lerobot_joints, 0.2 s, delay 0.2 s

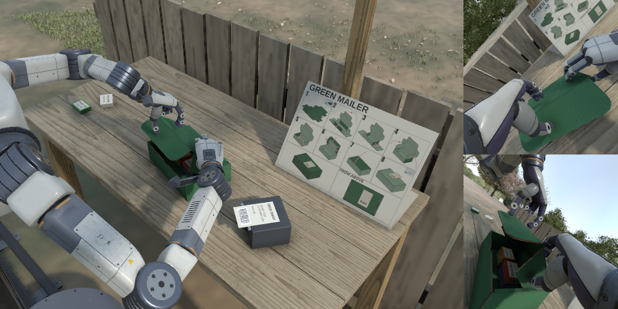R joints 28 51 -40 102 119 -29 -64, 548 -122 132, 31 59 -74, 38 64 67, 53, tips 15 13 124, 24 82 126, 7 79 125, -10 40 65, -22 39 59. L joints 73 21 -74 114 41 -100 78, 509 0 191, 0 0 -100, -100 4 0, 56, tips 15 -11 125, 23 -82 125, 6 -83 125, -10 -40 66, -21 -39 60. Torso joints 699. Base. Camera 28 -958 956, 46 61 -64, 80 -61 -1
{"right_j1.pos": 27.8, "right_j2.pos": 50.7, "right_j3.pos": -40.5, "right_j4.pos": 102.4, "right_j5.pos": 119.1, "right_j6.pos": -29.2, "right_j7.pos": -64.2, "right_grip.pos": 55, "right_thumb_x.pos": 15.0, "right_thumb_y.pos": 13.1, "right_thumb_z.pos": 124.3, "right_index_x.pos": 24.0, "right_index_y.pos": 82.2, "right_index_z.pos": 125.6, "right_middle_x.pos": 6.6, "right_middle_y.pos": 79.1, "right_middle_z.pos": 125.0, "right_ring_x.pos": -9.7, "right_ring_y.pos": 40.3, "right_ring_z.pos": 64.9, "right_little_x.pos": -21.7, "right_little_y.pos": 39.1, "right_little_z.pos": 58.6, "left_j1.pos": 72.5, "left_j2.pos": 21.0, "left_j3.pos": -74.2, "left_j4.pos": 114.0, "left_j5.pos": 40.9, "left_j6.pos": -99.9, "left_j7.pos": 78.3, "left_grip.pos": 58, "left_thumb_x.pos": 14.9, "left_thumb_y.pos": -11.4, "left_thumb_z.pos": 124.6, "left_index_x.pos": 23.4, "left_index_y.pos": -82.5, "left_index_z.pos": 125.1, "left_middle_x.pos": 6.3, "left_middle_y.pos": -82.5, "left_middle_z.pos": 125.5, "left_ring_x.pos": -9.8, "left_ring_y.pos": -40.4, "left_ring_z.pos": 65.8, "left_little_x.pos": -21.5, "left_little_y.pos": -38.6, "left_little_z.pos": 59.6, "t1.pos": 698.6, "forward.pos": 0.0, "left.pos": 0.0, "turn_left.pos": 0.0}

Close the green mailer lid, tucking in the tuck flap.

{"right_j1.pos": 27.7, "right_j2.pos": 50.7, "right_j3.pos": -40.4, "right_j4.pos": 102.3, "right_j5.pos": 119.1, "right_j6.pos": -29.2, "right_j7.pos": -64.3, "right_grip.pos": 58, "right_thumb_x.pos": 15.0, "right_thumb_y.pos": 11.2, "right_thumb_z.pos": 124.3, "right_index_x.pos": 23.1, "right_index_y.pos": 82.5, "right_index_z.pos": 125.6, "right_middle_x.pos": 6.6, "right_middle_y.pos": 82.1, "right_middle_z.pos": 125.0, "right_ring_x.pos": -9.7, "right_ring_y.pos": 40.3, "right_ring_z.pos": 65.9, "right_little_x.pos": -21.5, "right_little_y.pos": 39.1, "right_little_z.pos": 58.7, "left_j1.pos": 70.9, "left_j2.pos": 20.8, "left_j3.pos": -76.5, "left_j4.pos": 115.2, "left_j5.pos": 35.9, "left_j6.pos": -99.4, "left_j7.pos": 80.9, "left_grip.pos": 58, "left_thumb_x.pos": 15.1, "left_thumb_y.pos": -11.4, "left_thumb_z.pos": 124.5, "left_index_x.pos": 23.2, "left_index_y.pos": -82.5, "left_index_z.pos": 125.2, "left_middle_x.pos": 6.0, "left_middle_y.pos": -82.9, "left_middle_z.pos": 125.3, "left_ring_x.pos": -9.9, "left_ring_y.pos": -40.5, "left_ring_z.pos": 65.4, "left_little_x.pos": -21.3, "left_little_y.pos": -38.6, "left_little_z.pos": 59.7, "t1.pos": 698.6, "forward.pos": 0.0, "left.pos": 0.0, "turn_left.pos": 0.0}
